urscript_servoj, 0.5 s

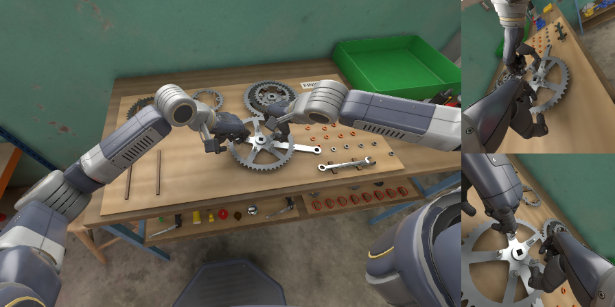R joints 61 87 -102 109 57 -52 43, 493 -204 41, 0 -4 -100, 96 29 -1, 17, tips 18 24 107, 17 69 108, 7 44 74, -10 41 66, -21 39 60. L joints 19 57 -70 91 62 -69 -9, 460 -68 38, 0 -3 -100, -34 94 -3, 19, tips 17 -23 106, 17 -70 108, 6 -44 74, -10 -41 66, -21 -39 60. Torso joints 512. Base. Camera 104 -12 541, 55 -8 -83, -15 -99 0
servoj([1.0593, 1.5216, -1.7761, 1.9086, 1.0024, -0.9018, 0.7490]) # right
rq_move(210) # right
set_thumb([0.018, 0.024, 0.107]) # right
set_index([0.017, 0.069, 0.108]) # right
set_middle([0.007, 0.044, 0.074]) # right
set_ring([-0.010, 0.041, 0.066]) # right
set_little([-0.021, 0.039, 0.060]) # right
servoj([0.3242, 0.9931, -1.2189, 1.5838, 1.0849, -1.2015, -0.1612]) # left
rq_move(205) # left
set_thumb([0.017, -0.023, 0.106]) # left
set_index([0.017, -0.070, 0.108]) # left
set_middle([0.006, -0.044, 0.074]) # left
set_ring([-0.010, -0.041, 0.066]) # left
set_little([-0.021, -0.039, 0.060]) # left
set_torso([0.512])
set_base([0.000, 0.000, 0.0000])

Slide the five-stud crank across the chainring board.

servoj([1.0007, 1.5498, -1.7232, 1.9756, 0.9894, -0.9897, 0.8950]) # right
set_thumb([0.017, 0.025, 0.107]) # right
set_middle([0.007, 0.044, 0.075]) # right
set_ring([-0.010, 0.041, 0.065]) # right
servoj([0.4427, 1.0393, -1.1802, 1.6724, 0.9869, -1.2881, 0.0847]) # left
rq_move(206) # left
set_thumb([0.017, -0.024, 0.106]) # left
set_index([0.017, -0.071, 0.108]) # left
